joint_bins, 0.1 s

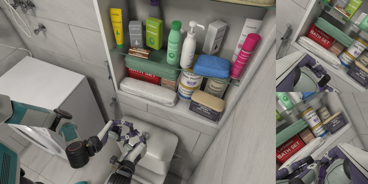R joints 30 36 -47 110 -130 26 -104, 509 33 1027, -1 95 -30, 100 0 -2, 20, tips 16 33 121, 24 68 123, 7 68 123, -8 29 64, -17 31 57. L joints 28 14 -58 122 -43 -103 143, 504 38 1063, 91 -26 -32, -26 -97 4, 31, tips 15 -25 122, 23 -70 123, 6 -72 123, -8 -30 75, -18 -32 67. Torso joints 479. Camera 465 -319 1755, 16 61 -78, 94 -32 -6

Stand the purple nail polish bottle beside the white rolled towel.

128 128 128 128 128 128 128 16 128 128 128 128 128 128 128 128 128 128 128 128 128 128 128 132 133 137 138 157 128 102 83 128 128 128 128 128 128 128 128 128 128 128 128 128 128 128 128
